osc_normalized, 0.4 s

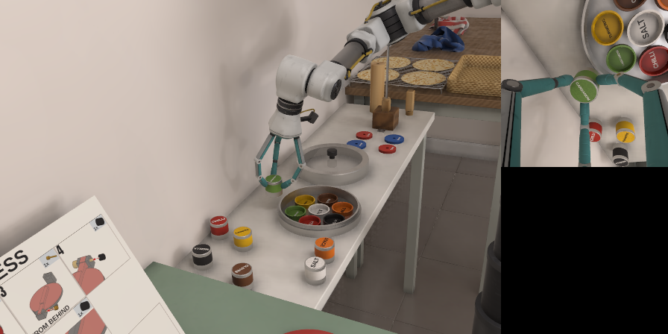R 583 -36 91, 25 -3 -97, -35 93 -12, 39, tips 0 -26 199, 22 13 199, -23 13 199. Camera 190 1090 724, 34 -83 -44, -94 -34 -8

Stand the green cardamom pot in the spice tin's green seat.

[-0.253, 0.058, 0.008, -0.001, 0.031, 0.002, 0.72, 0.000, 0.000, 0.000, 0.000, 0.000, 0.000, 0.000, 0.000, 0.000]
